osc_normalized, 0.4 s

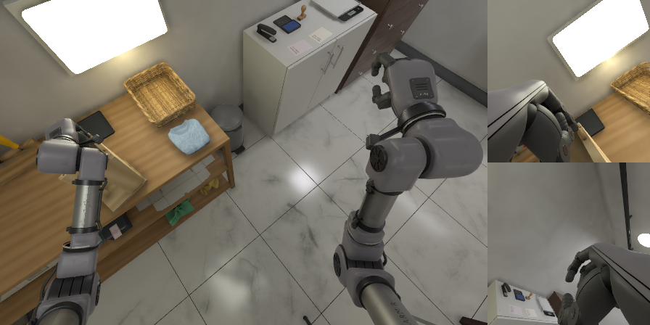R 582 -293 1318, 74 -4 -68, 68 9 73, 8, tips 15 30 108, 22 62 110, 5 43 74, -11 40 66, -27 38 59. L 578 515 1080, 30 16 -94, -73 -59 -34, 0, tips 21 -44 81, 20 -47 125, 5 -43 75, -11 -40 66, -27 -38 60. Base. Head 0 66. Camera 220 0 1676, 41 0 -91, 0 -100 0

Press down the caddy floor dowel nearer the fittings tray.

[0.000, 0.000, 0.000, 0.000, 0.000, 0.000, 0.84, 0.000, 0.000, 0.000, 0.000, 0.000, 0.000, 0.000, 0.000, 0.000, 0.000, 0.000, 0.000, 0.000, 0.000, 0.000, 0.019, 0.032, -0.083, 0.000, 0.000, 0.000, 1.00, 0.000, 0.000, 0.000, 0.000, 0.000, 0.000, 0.000, 0.000, 0.000, 0.000, 0.000, 0.000, 0.000, 0.000, 0.000, 0.000, 0.000, 0.000, 0.000, 0.000]
